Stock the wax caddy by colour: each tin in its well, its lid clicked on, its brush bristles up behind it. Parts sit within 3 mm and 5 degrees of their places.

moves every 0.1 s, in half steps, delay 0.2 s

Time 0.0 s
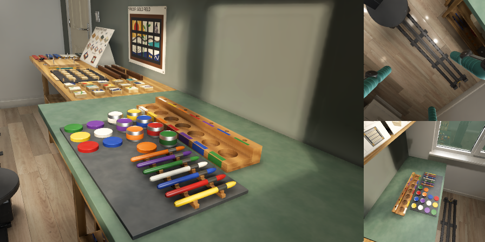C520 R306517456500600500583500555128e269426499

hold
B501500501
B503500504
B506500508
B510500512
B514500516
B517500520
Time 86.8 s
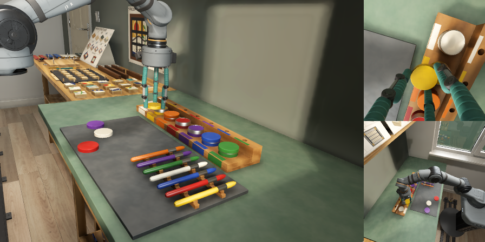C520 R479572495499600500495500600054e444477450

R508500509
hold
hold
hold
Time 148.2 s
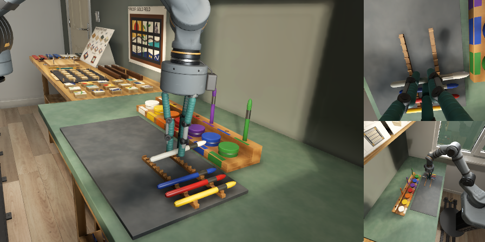C520 R498569401498600497539503592019e456459391

R473484609514480487500e464486530
R472486606519486487500
R473488609521490487500
R473488609524494486500
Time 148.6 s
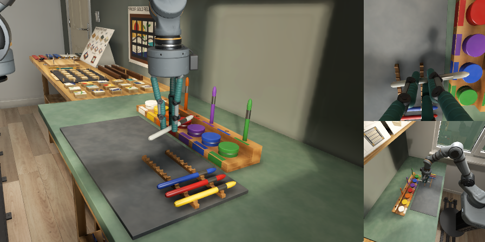C520 R492565424508600505524494597019e447454400

R473488609526498482500
R473486609529500482500
R476486608530504483500
R476486608531506481500
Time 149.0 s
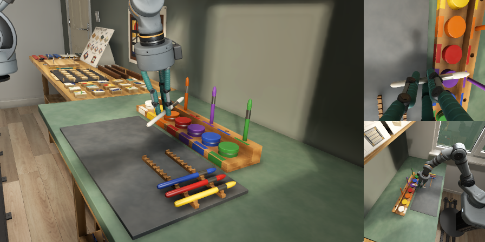C520 R487562448519596521517475595019e440451406

R475486605531508478500
R476486604529508477500
R478486600527508476500
R480488597527508476500
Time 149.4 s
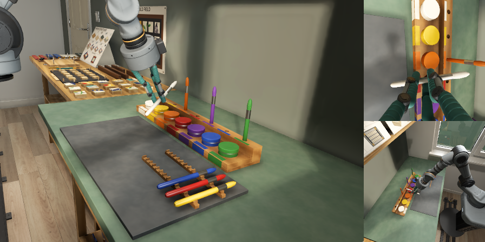C520 R482559472534585540515453587019e433450414

R481488595526508474500
R485488592526508471500
R491490585524510470500
R497492574522510469500
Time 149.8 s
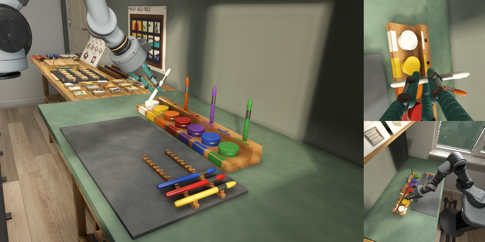C520 R478556493550568553509434575019e428454429

R501492563520510468500
R506494551520512468500e471566580
R509496544518512469500e475574578
R512498539518512469500
